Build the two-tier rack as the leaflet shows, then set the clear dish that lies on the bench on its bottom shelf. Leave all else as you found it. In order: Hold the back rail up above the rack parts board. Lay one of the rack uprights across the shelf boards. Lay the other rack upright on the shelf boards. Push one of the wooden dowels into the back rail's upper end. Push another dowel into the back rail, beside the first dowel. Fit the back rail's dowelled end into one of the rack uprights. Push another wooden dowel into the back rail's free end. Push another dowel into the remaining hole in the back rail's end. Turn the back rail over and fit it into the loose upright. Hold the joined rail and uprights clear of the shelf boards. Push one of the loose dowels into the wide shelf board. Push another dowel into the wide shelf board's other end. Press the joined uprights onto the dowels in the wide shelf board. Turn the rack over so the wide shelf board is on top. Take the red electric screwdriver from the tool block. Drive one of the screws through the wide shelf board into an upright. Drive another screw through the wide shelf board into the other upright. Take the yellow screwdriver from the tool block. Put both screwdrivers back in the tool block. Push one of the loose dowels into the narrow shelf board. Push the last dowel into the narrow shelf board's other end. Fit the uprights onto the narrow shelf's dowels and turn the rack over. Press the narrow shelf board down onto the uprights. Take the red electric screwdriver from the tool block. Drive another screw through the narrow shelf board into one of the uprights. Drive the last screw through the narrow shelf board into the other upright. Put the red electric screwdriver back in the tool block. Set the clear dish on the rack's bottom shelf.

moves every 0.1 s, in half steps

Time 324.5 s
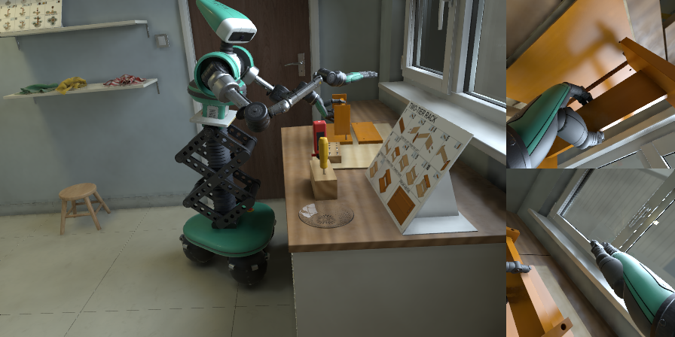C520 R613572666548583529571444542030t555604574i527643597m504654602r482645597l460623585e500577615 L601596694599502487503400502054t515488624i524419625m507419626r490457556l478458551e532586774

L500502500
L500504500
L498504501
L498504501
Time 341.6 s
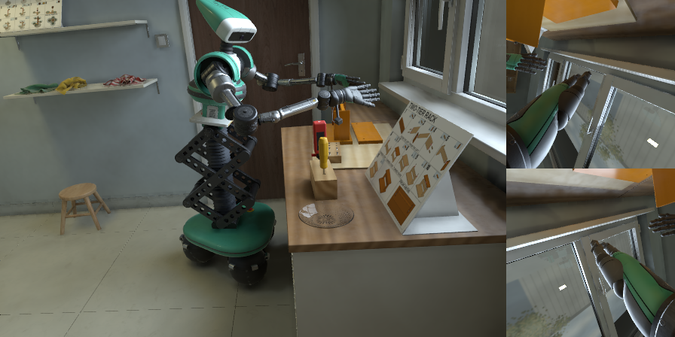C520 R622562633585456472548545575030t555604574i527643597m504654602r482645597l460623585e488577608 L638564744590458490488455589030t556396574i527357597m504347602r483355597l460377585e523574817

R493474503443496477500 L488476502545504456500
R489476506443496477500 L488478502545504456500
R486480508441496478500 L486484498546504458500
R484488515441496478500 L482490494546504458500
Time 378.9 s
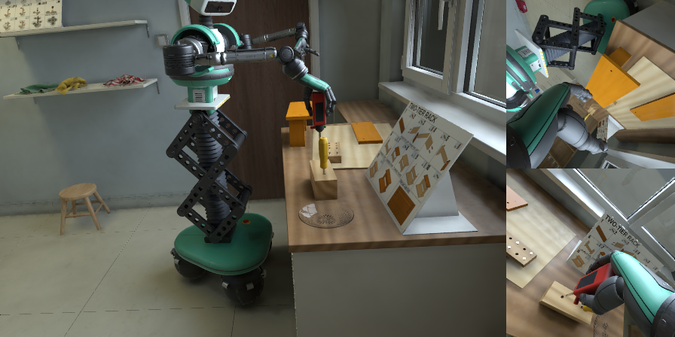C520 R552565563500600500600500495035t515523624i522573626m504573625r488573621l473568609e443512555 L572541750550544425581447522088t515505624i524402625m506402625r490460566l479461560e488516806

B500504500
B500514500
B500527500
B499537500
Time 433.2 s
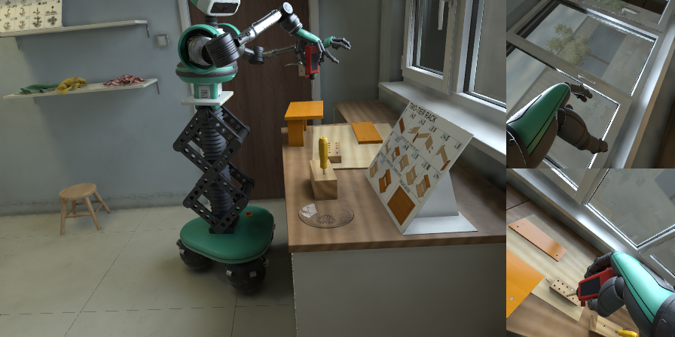C520 R558533639499600500600501492033t497521622i524564624m506572625r488578622l473568609e476509583 L609537733577562486455569557088t515505624i524402625m506402625r490460566l479461560e505534817

L450554486480472558500
L440556486485474558500
L433556487490476554500
L429552488495480551500
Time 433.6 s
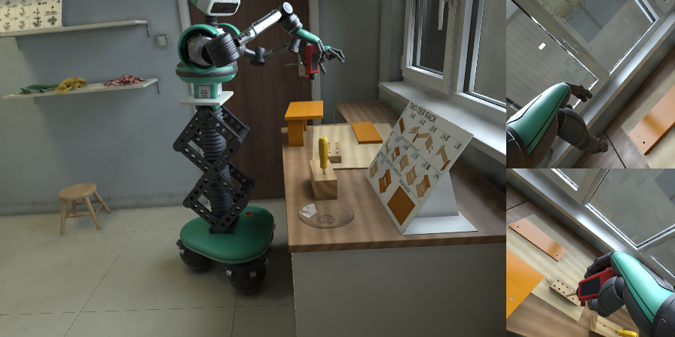C520 R558533639500600500600501492033t497521622i524564624m506572625r488578622l473568609e476509583 L596550730548587490421548537088t515505624i524402625m506402625r490460566l479461560e507535815

L426546491499484547500
L428540494502486544500
L431534497506488539500
L438526499506490533500
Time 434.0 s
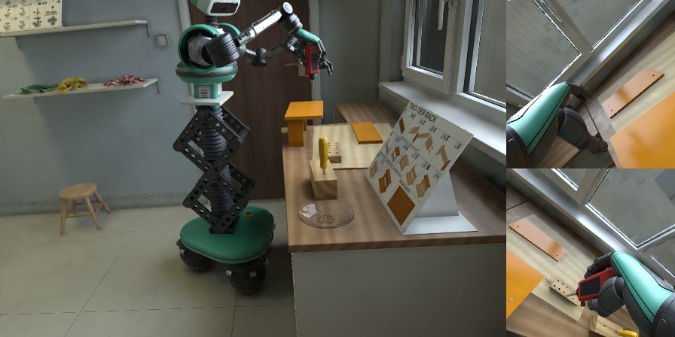C520 R558533639499600500600501492033t497521622i524564624m506572625r488578622l473568609e476509583 L579560729519598494406519528088t515505624i524402625m506402625r490460566l479461560e509537813

L446520500506492526500
L456514502506494521500
Ri496478490 L466510502505496516500
L477506503504498512500
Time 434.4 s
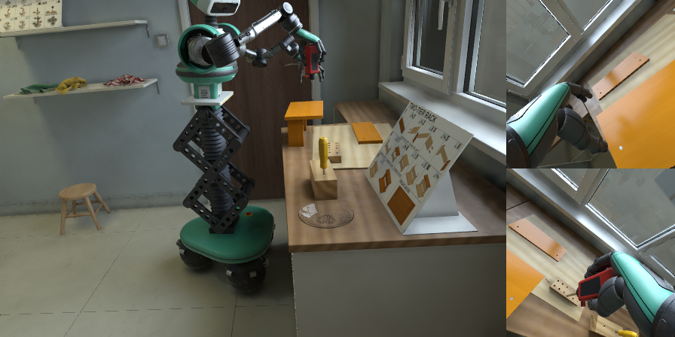C520 R558533639500600500600501492033t497521622i522564624m506572625r488578622l473568609e476509583 L569563730503600499403503524088t515505624i524402625m506402625r490460566l479461560e510537812

L488502502
Ri500478491m500485495 L496500501
hold
hold
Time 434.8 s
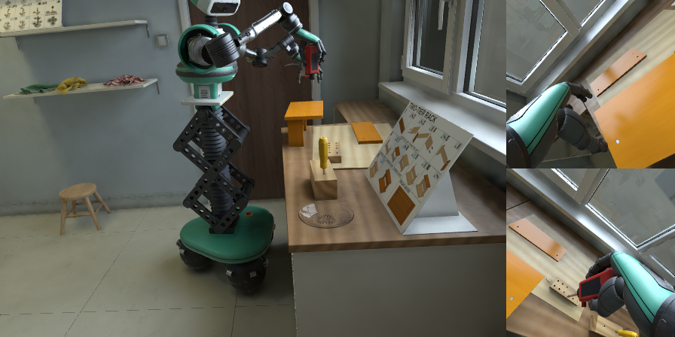C520 R558533639500600500600501492033t496521622i520565624m506572625r488578622l473568609e476509583 L567564730500600500403500524088t515505624i524402625m506402625r490460566l479461560e510537812

hold
B500498500
B500494500
B501489500
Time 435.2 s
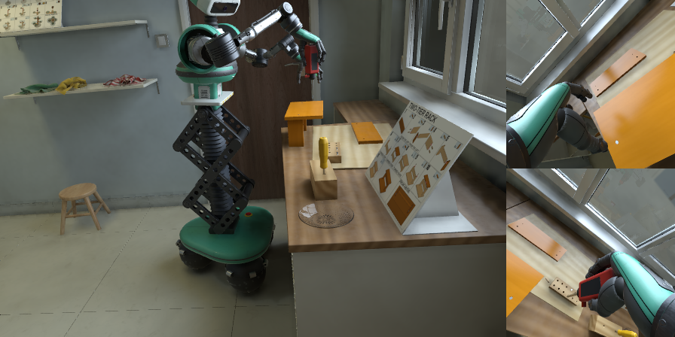C520 R558532638499600500600501492033t496521622i520565624m506572625r488578622l473568609e476509582 L567564729500600500403500524088t515505624i524402625m506402625r490460566l479461560e510537811

B501484500
B501479500
B502474500
B503470500
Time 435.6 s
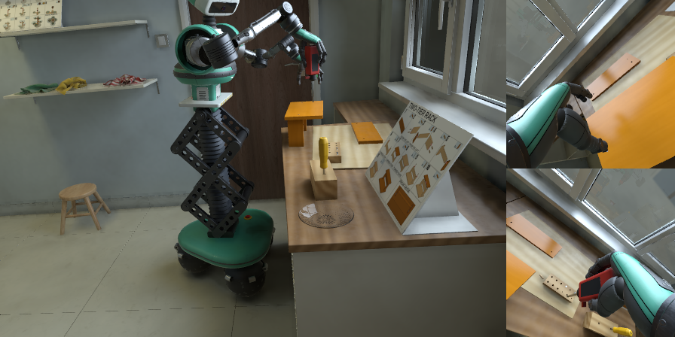C520 R557532629500600500600500492033t496521622i520565624m506572625r488578622l473568609e475509573 L566564719501600500403501524088t515505624i524402625m506402625r490460566l479461560e509537803

B502466500
B502461500
R497498497 B503456500
B503453500
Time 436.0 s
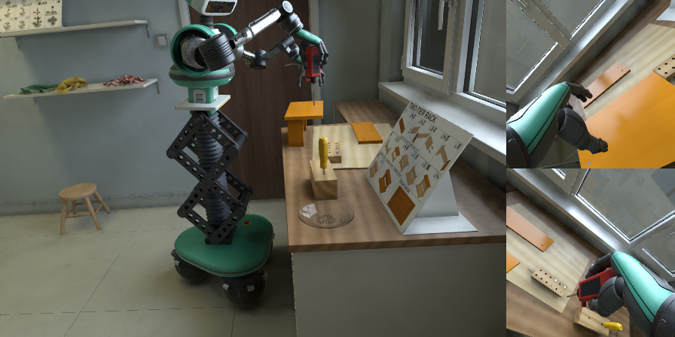C520 R556532611500600500600500492033t496521622i520565624m506572625r488578622l473568609e473509557 L564564702501600500403501524088t515505624i524402625m506402625r490460566l479461560e508537786

B503449500
B504446501
B504443501
B504441500
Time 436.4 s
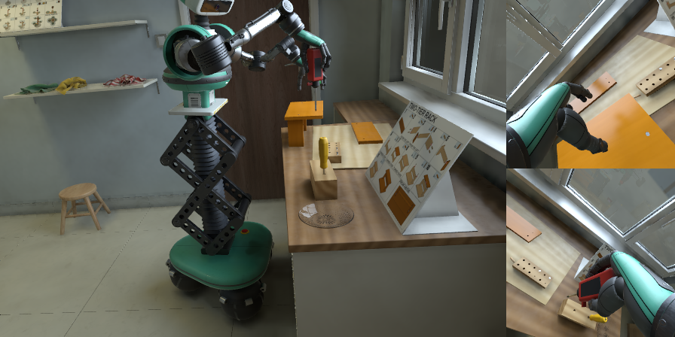C520 R554533588499600500600501493033t496521622i520565624m506572625r488578622l473568609e471509535 L562564679500600500403500524088t515505624i524402625m506402625r490460566l479461560e505537764

B504438500
B504436500
B504434500
B505433500
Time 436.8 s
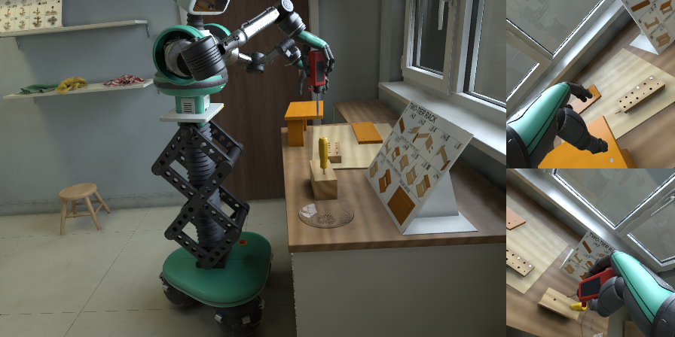C520 R551533560500600500600500493033t496521622i520565624m506572625r488578622l473568609e469509508 L560564651501600500403500524088t515505624i524402625m506402625r490460566l479461560e503537737

B505432500
B504432500
B504432501
B505432501
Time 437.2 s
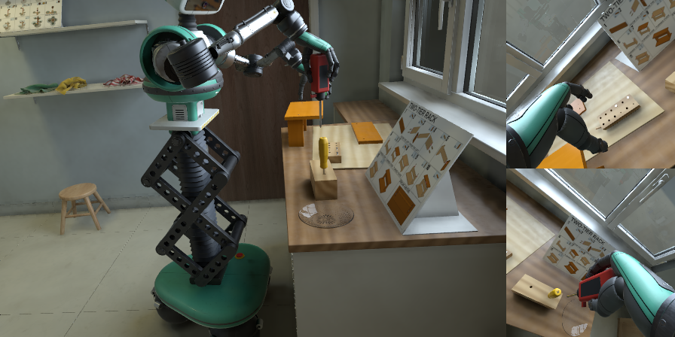C520 R548533532500600500600501493033t496521622i520565624m506572625r488578622l473568609e466509479 L557564622501600500403500523088t515505624i524402625m506402625r490460566l479461560e500537708

B505433500
B504434500
L500500500 B504435500
B504437500
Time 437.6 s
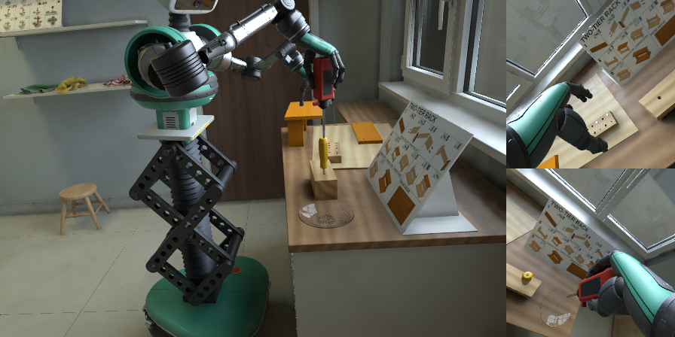C520 R546533503499600500600501493033t496521622i520565624m506572625r488578622l473568609e463509450 L554564594500600500403500524088t515505624i524402625m506402625r490460566l479461560e497537680

B504439500
B504442500
B504445500
B503448500
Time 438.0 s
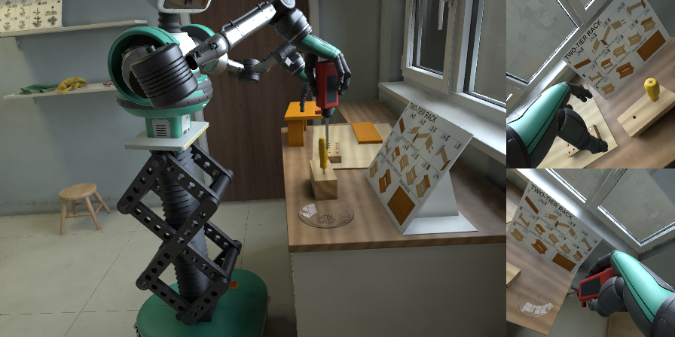C520 R544533479500600501600501493033t496521622i520565624m506572625r488578622l473568609e461509426 L552564569500600500403500523088t515505624i524402625m506402625r490460566l479461560e495537655

B503451501
B503455501
B503458500
B503463500
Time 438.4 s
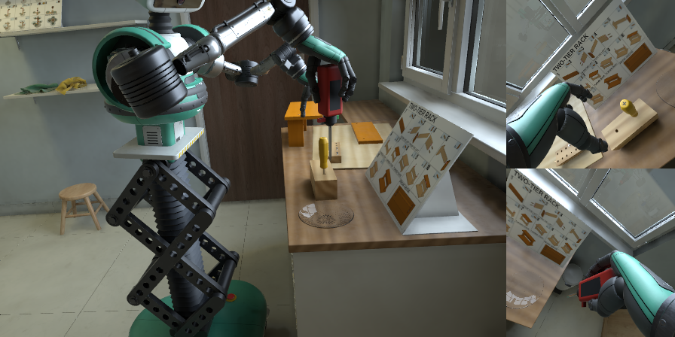C520 R542533460500600501600500493033t496521622i520565624m506572625r488578622l473568609e459509406 L550564551501600500403500523088t515505624i524402625m506402625r490460566l479461560e493537635

B502467500
B502472500
L498498504498500501500 B501477500
B501482500
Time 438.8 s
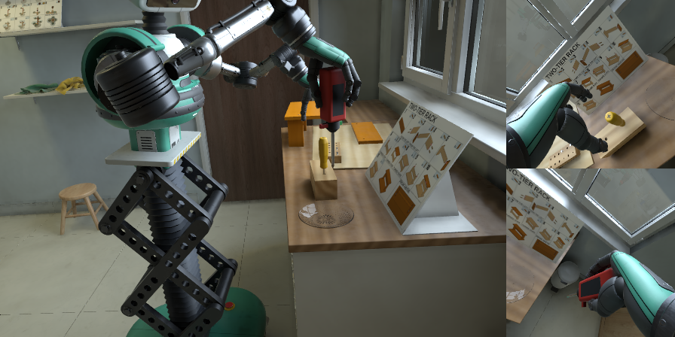C520 R541533449499600501600501493033t496521622i520565624m506572625r488578622l473568609e458509394 L549564539500600500403500523088t515505624i524402625m506402625r490460566l479461560e492537623

L501500504 B501486500
B501491500
hold
hold
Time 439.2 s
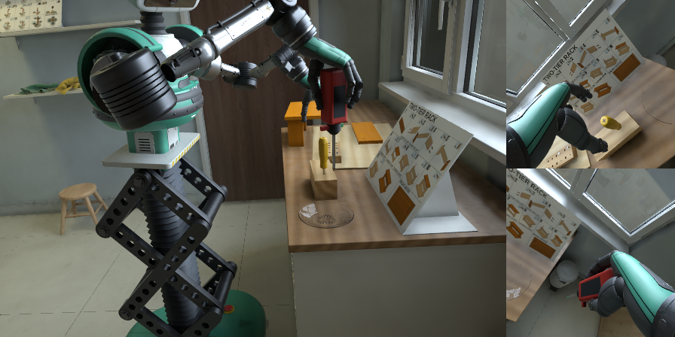C520 R541533446499600501600501493033t496521622i520565624m506572625r488578622l473568609e458509390 L549564536500600500403500523088t515505624i524402625m506402625r490460566l479461560e492537619

hold
hold
Rt517549480m499485495
hold
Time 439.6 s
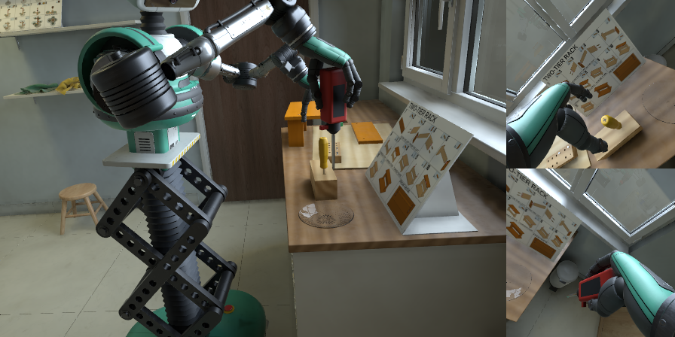C520 R540533446500600500600501493033t497520622i520565624m506572625r488578622l473568609e458509390 L549564537500600500403500523088t515505624i524402625m506402625r490460566l479461560e492537619

hold
hold
hold
L501518502502486499500t500493500i500505500m500506500
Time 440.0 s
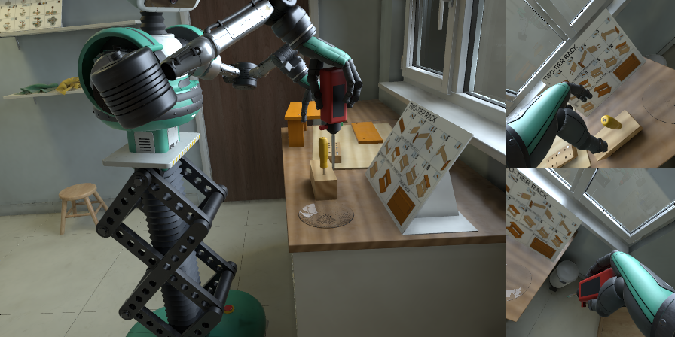C520 R541533446500600500600501493033t497520622i520565624m506572625r488578622l473568609e458509390 L549564537500600500403500522087t515504624i524402625m506402625r490460566l479461560e492537619

L503540500503474500500t500487500i500511500m500512500
L502554499503474500500t500487500i500511500m500512500
L503556500503478500500t500494500i500511500m500511500
L501556502t500495500i500504500m500505500
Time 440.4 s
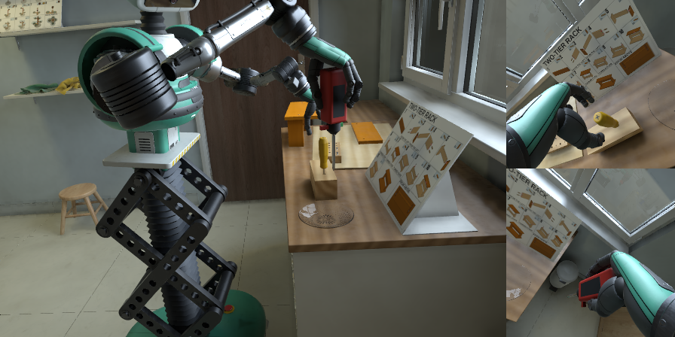C520 R541533446499600500600501493033t497520622i520565624m506572625r488578622l473568609e458509390 L550575537499600502400499505060t515491624i524417626m506417625r490460566l479461560e492542616

L498552501t500499500i500499500m500500501
L497546503t500488500i500504500m500504500r500500499l500500499
L498538501t500498500i500502500m500502500r500500501l500500499
L500530500t500492500i500505500m500505499r500500499
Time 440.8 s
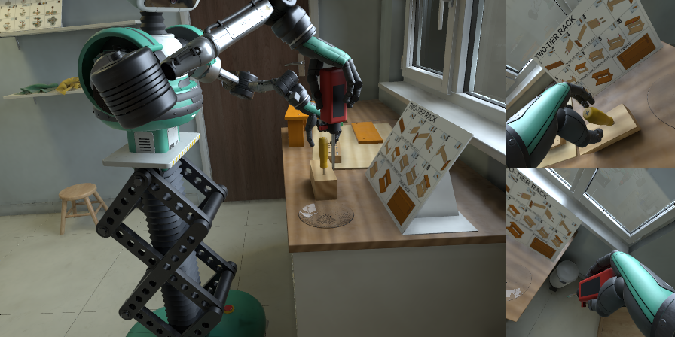C520 R540533446500600500600500493033t497520622i520565624m506572625r488578622l473568609e458509390 L550585537499600502400499504051t515485624i524419626m506419625r490460566l479461559e490545616

L500524500t500504500i500500499m500499500r500500501l500500501
L498512501i500499500
L498504501
Rt515549480
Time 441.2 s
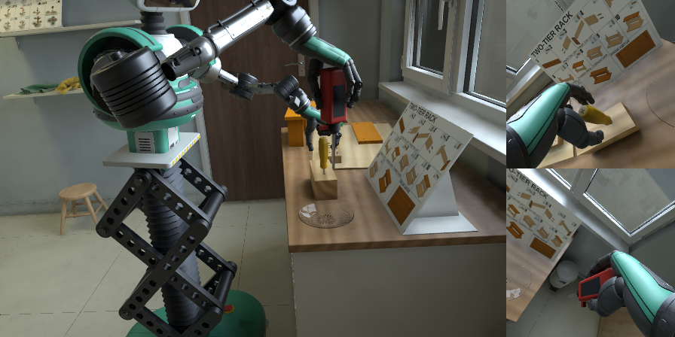C520 R541533446500600500600501493033t497520622i520565624m506572625r488578622l473568609e458509390 L550587537500600502400499504054t515488624i524418626m506419625r490460567l478461560e489546616

Lt500497500i500503500m500503500
Lt500495500i500505500m500505500
Lt500495500i500505500m500505500
Lt500496500i500505500m500505500
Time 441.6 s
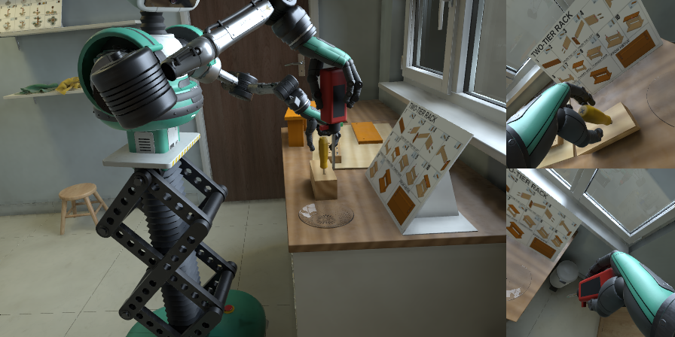C520 R541533446500600500600501493033t496520622i520565624m506572625r488578622l473568609e458509390 L550587537500600502400499504045t515483624i524423626m506424625r490460567l478461560e489546616

Lt500496500i500505500m500505500
Lt500496500i500506500m500505500
Lt500496500i500506500m500505500
Lt500496500i500506500m500505500
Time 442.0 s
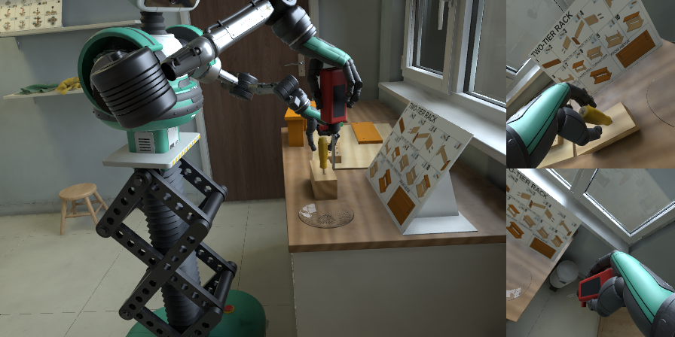C520 R541533446500600500600501493033t496520622i520565624m506572625r488578622l473568609e458509390 L550587537500600502400499504033t515478624i524431626m506430625r490460567l478461560e489546616

Lt500496500i500506500m500505500
Lt500496500i500506500m500505500
Lt500496500i500501500m500505500
Lt500495500m500500499
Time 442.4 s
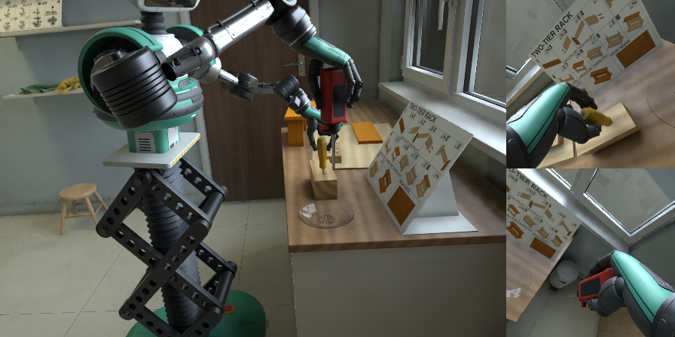C520 R541533446499600500600501493033t496520622i520565624m506572625r488578622l473568609e458509390 L550587537500600502400500504025t515474625i524434626m506434626r490460567l478461560e489546616

Lt500492498i499507498m500505498r500500499l500500499
Lt502474491i498517495m499515494r500500497l501500497
Lt505458479i496526490m499523489
Lt506453474i496527488m499525487r500500497l501499497
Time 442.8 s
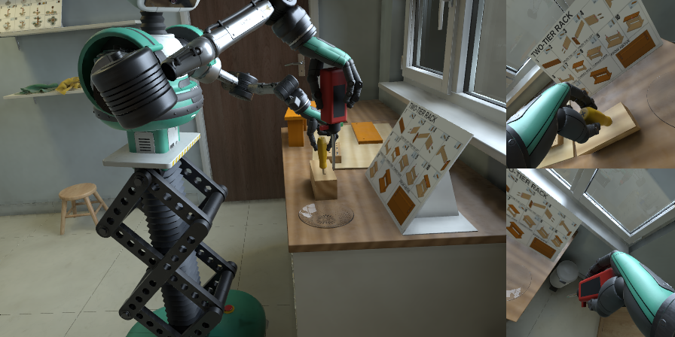C520 R541533446499600500600501493033t496520622i520565624m506572625r488578622l473568609e458509390 L550587537500600502400500504021t515471624i522436625m507436625r490460564l479461557e489546616

Lt507453474i496528488m499525487r500500497l501500497
Lr500500497l500500498
Lt506454474r500500497l500500498
Li495530486m502520489r500500497l500500498
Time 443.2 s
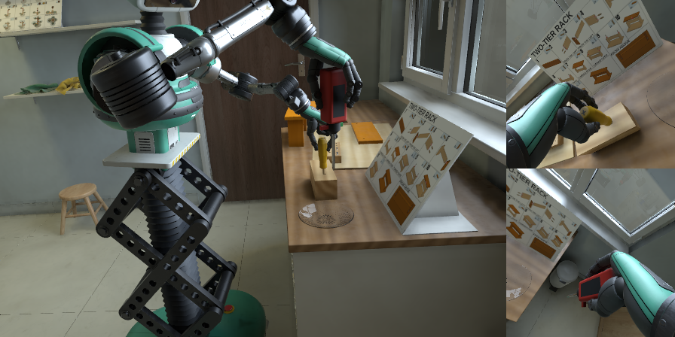C520 R541533446500600500600501493033t496520622i520565624m506572625r488578622l473568609e458509390 L550587537500600502400500504017t515470624i525435626m503440624r490460560l479460554e489546616

hold
L497496500t506458477i494529487m502518490r500499497l500499498
L499484498t504464483i495525490m502515493l500499498
L499468498t504465484i494524490
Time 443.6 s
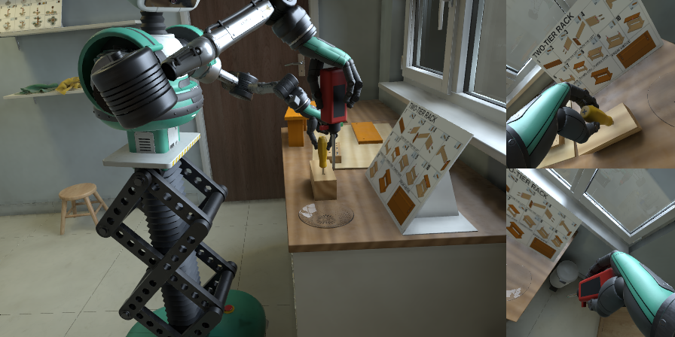C520 R541533446499600500600501493033t496520622i520565624m506572625r488578622l473568609e458509390 L550585537500600502400500504017t514470624i528437626m507438625r490459557l478459552e489546616

Rt514549480r500492498 L499454498t505461480i492526489m499518491r500499499l500499499
L499448498498498501500t505467485i493522491m499516492e516482497
L500440497t506468486m498515493r499498499l500499499
L499434498
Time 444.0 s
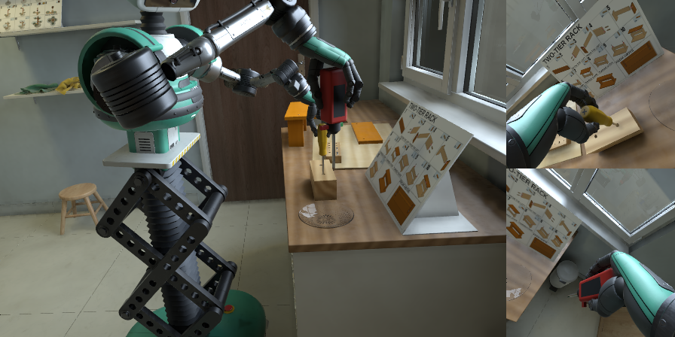C520 R541533446499600500600501493033t495521621i520565624m506572625r487578621l473568609e458509390 L550574537500600502400500504018t514470624i526436626m506438625r490458556l478458551e492543615

L499434498
L500438500t507463482i494525489m500517492
L498446501t508459478i494528487m500519490
L498454501t509455475i496531486m500521489
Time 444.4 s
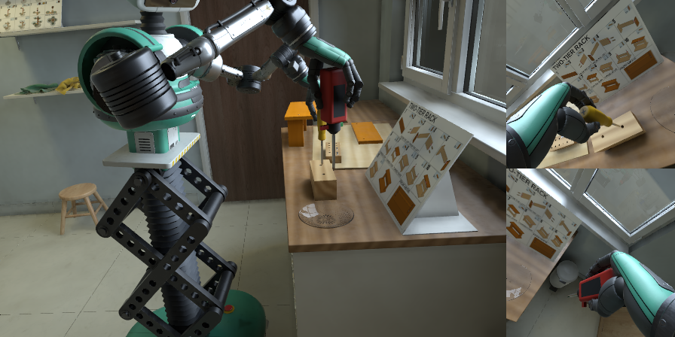C520 R541533446500600500600501493033t495521621i520565624m506572625r487578621l473568609e458509390 L550562537500600501400500504017t515470624i522435626m503441624r490457556l478458550e495540614

L498472501t507455474m502519489
Rr501493499
L500498500i495532485
Lt506456475i495533484m504515492
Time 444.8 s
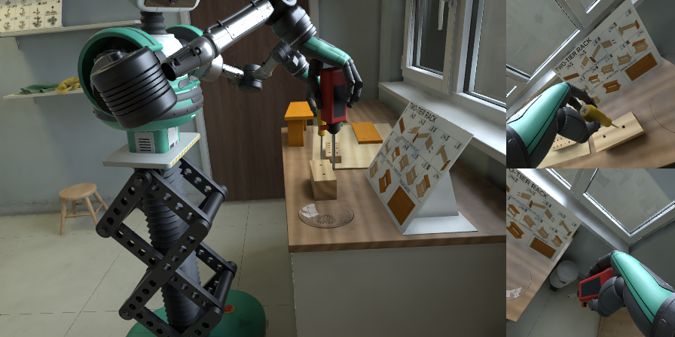C520 R541533446500600500600501493033t495521621i520565624m506572625r487578621l473568609e458509390 L550560537499600501400499504015t516469623i524434626m501444622r490457556l478458550e496539613

hold
hold
hold
Lt505456475i493533484
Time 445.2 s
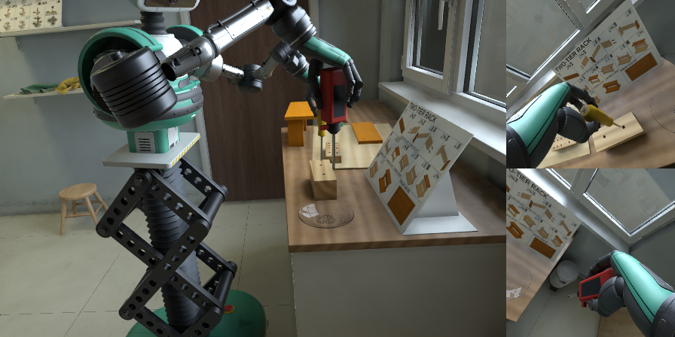C520 R541533446499600500600501493033t495521621i520565624m506572625r487578621l473568609e458509390 L550560537499600502400499504015t516469623i526435626m503443623r490457556l478458550e497539613

hold
hold
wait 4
Lt504456475i493534483
Rt516549481r500493499
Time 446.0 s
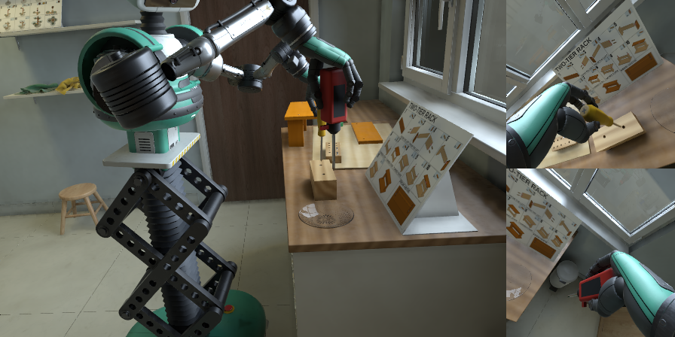C520 R541533446500600500600501493033t495521621i520565624m506572625r487578621l473568609e458509390 L550560537499600502400499504015t515469623i526435626m503443624r490457556l478458550e496539613

hold
hold
hold
hold
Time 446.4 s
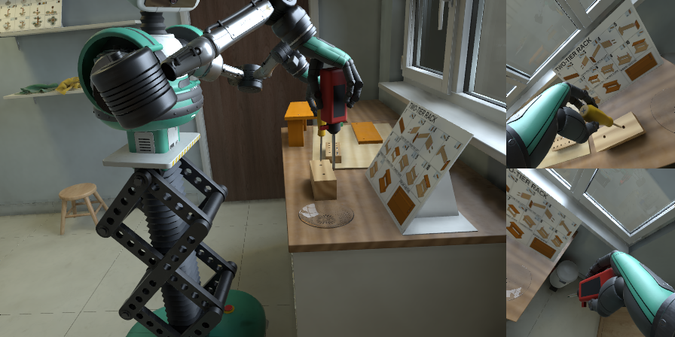C520 R541533446500600500600501493033t496521622i520565624m506572625r487578621l473568609e458509390 L550560537499600502400499504015t514469623i525435626m502442624r490457556l478458550e496539613

hold
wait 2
Li493535482
hold
B498501500
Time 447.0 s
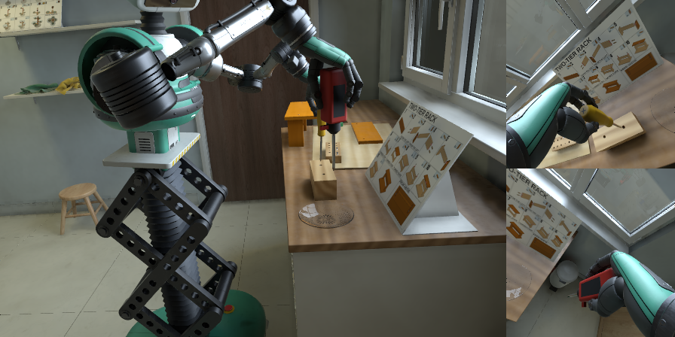C520 R541533446499600500600501493033t496521622i520565624m506572625r487578621l473568609e458509390 L550560537499600502400499504015t513469623i525436626m502442624r490457556l478458550e496539613

B495505501
B490509502
B485514504
B480518505
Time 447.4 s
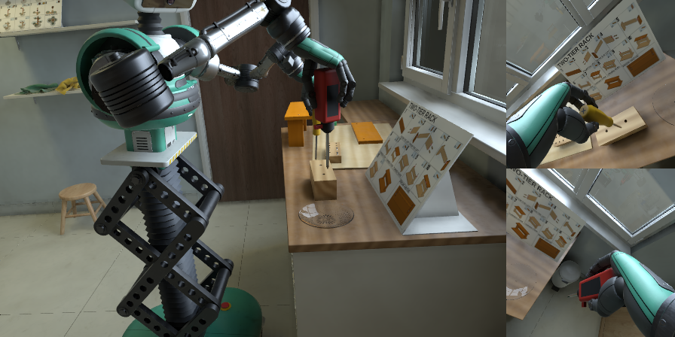C520 R537533452499600501600501494033t496521622i520565624m506572625r487578621l473568609e455509394 L546560543499600502400499503015t513469623i525436626m502442624r490457556l478458550e493539618

B476521505
B473524506
B469528507
B466531508
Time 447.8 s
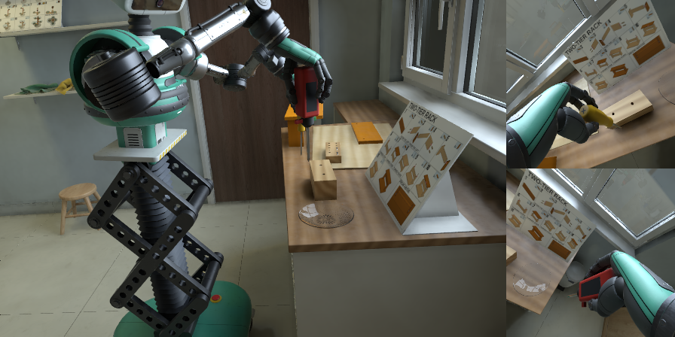C520 R528533467499600501600501496033t496521622i520565624m506572625r487578621l473568609e448509406 L535560557499600502400499501015t513469623i525436626m502442624r490457556l478458550e481539631

B463533508
B461535509
Lt508457475m503518490 B459537509
B457538509
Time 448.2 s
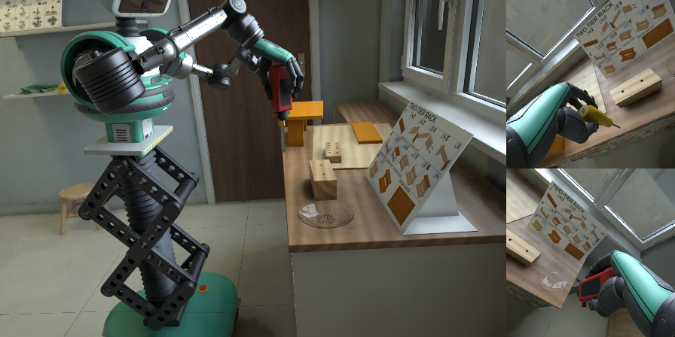C520 R514533487499600500600501498033t496521622i520565624m506572625r487578621l473568609e437509424 L519560578499600502400499498015t513469623i525436626m500443623r490457556l478458550e464539649

B456539509
Lm505518490 B457539510
B457539510
B458538510
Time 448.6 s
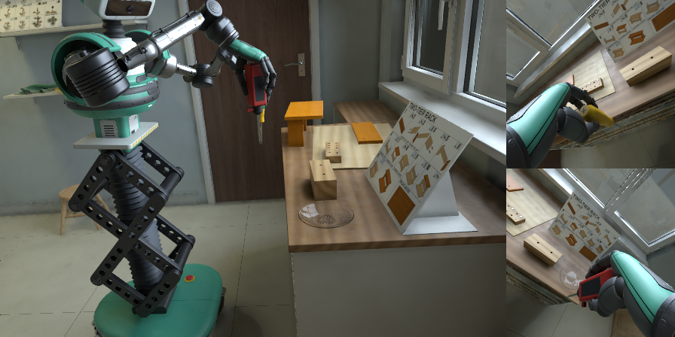C520 R499533509499600500600501501033t496521622i520565624m506572625r487578621l473568609e423509443 L501560600499600501400499495015t514469623i525436626m503442624r490457556l478458550e444539669

Rm499484494 Lm502517491 B459536509
B462534508
B464533508
B467530508
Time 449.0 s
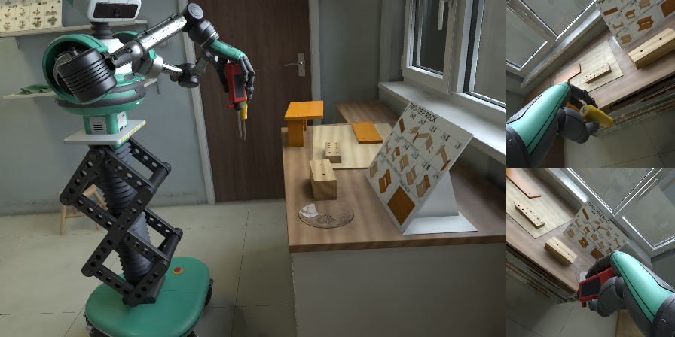C520 R486533527500600500600500504033t496521622i520565624m505572625r486578621l473568609e411509460 L485559618499600501400500493015t514469623i525435626m502442624r490457556l478458550e426539687

B469527507
B473524506
B478520505
B482516504
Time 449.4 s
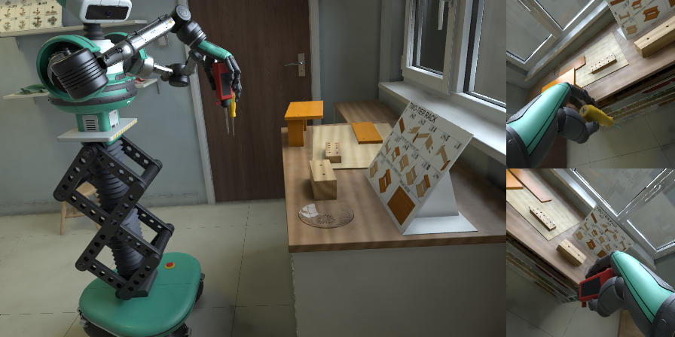C520 R476532540500600500600500505033t496520622i520565624m505572625r486578621l473568609e402509472 L474559631500600501400500491015t514469623i525435626m502442624r490457556l478458550e413539698

B486512503
B491508502
B496504501
B499504501
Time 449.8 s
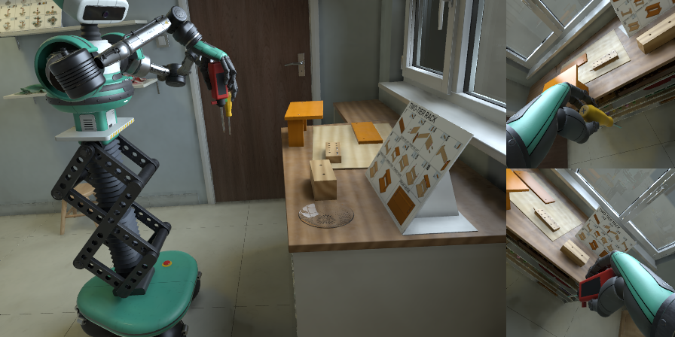C520 R473532543500600500600500506033t496520622i520565624m505572625r486578621l473568609e399509476 L471559634499600501400500491015t514469623i525435626m502442624r490457556l478458550e408539703

B501508502
B502515505
B503522507
B503529509
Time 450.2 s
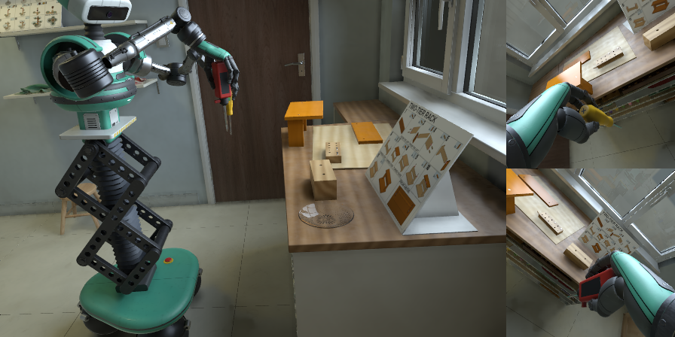C520 R475533552499600501600500507033t496520622i520565624m505572625r486578621l473568609e401509482 L471559642499600502401499489015t514469623i525435626m502442624r490457556l478458550e408539709

B503536511
B504542513
B505547515
B505552517
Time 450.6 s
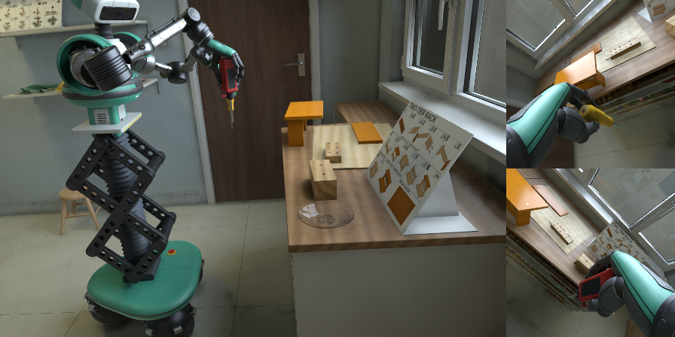C520 R479533575499600501599500511033t496521622i520565624m505572625r486578621l473568609e408509502 L471559666499600502401499485015t514469623i525435626m502442624r490457556l478458550e405539728

Rt514549480i500478490 B505557518
B505560519
B505563520
Ri499480491 B505566521
